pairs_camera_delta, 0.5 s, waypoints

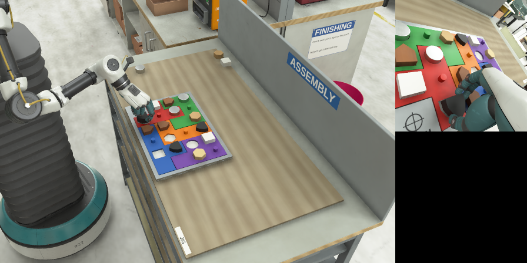R -206 -61 1482, 0 73 68, 90 29 -32, 36, tips 15 21 124, 24 72 125, 6 72 125, -10 43 56, -22 42 51. Base. Camera 1021, 0 -73 -68

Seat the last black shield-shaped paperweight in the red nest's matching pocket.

position x=+0 y=+4 z=+3 rotation rx=+0.6 ry=+0.0 rz=-0.7 grip=-15 thumb thumb_x=+1 thumb_y=+13 thumb_z=-2 index index_x=-1 index_y=-7 index_z=-1 middle middle_x=+0 middle_y=-6 middle_z=-1 ring ring_x=+0 ring_y=+0 ring_z=+0 little little_x=+1 little_y=-1 little_z=+1 | base forward=+0 left=+0 turn_left=+0.0
